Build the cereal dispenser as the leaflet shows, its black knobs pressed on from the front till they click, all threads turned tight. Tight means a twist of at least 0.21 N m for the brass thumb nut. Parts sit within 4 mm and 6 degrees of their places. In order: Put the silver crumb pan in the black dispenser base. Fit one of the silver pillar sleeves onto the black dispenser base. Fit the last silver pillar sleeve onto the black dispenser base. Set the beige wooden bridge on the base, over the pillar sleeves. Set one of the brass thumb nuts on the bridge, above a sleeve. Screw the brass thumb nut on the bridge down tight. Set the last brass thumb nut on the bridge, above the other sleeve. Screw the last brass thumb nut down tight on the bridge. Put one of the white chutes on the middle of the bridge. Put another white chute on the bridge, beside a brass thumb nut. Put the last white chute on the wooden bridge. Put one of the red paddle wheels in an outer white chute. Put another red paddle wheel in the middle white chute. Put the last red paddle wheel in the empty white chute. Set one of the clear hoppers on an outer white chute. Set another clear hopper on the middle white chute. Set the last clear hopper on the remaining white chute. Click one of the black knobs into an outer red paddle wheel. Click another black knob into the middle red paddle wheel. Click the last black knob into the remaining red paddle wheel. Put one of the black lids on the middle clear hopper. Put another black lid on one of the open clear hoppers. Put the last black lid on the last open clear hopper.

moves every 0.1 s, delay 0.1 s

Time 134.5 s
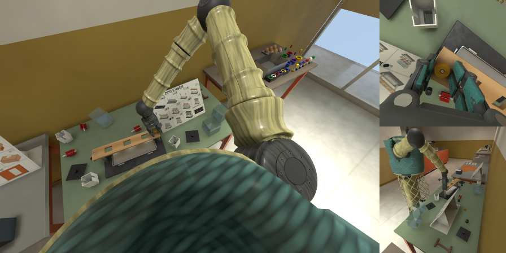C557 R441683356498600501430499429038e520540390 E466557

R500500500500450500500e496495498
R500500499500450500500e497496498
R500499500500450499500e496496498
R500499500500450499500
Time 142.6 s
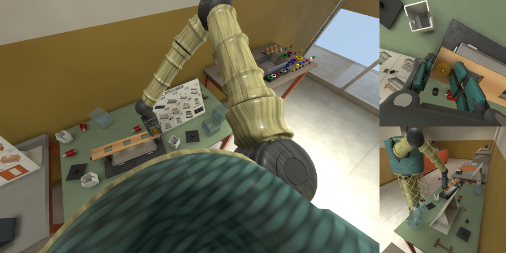C557 R441679356499600501415500448044e521540390 E466557

R500469499e513482496
R499481500e507489497
hold
hold
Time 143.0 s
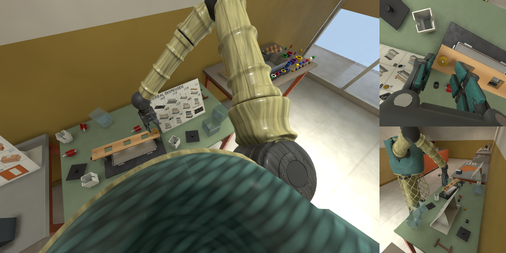C557 R441669356499600501415500447044e526532388 E466557

hold
hold
B500500505
B500500518
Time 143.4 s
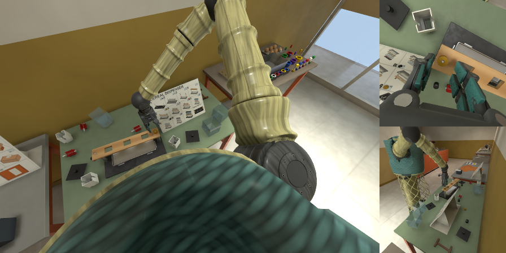C557 R441669356499600501415500447044e526532388 E466557

R499500499 B500500536
B500500551
R497500499 B500500558
B500500558
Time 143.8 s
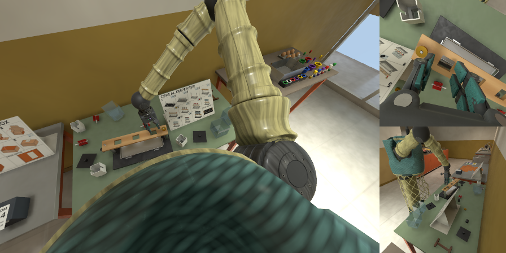C557 R441669356499600501415499447044e530532388 E466557

B500500550
B500500538
B500500520
R502500500
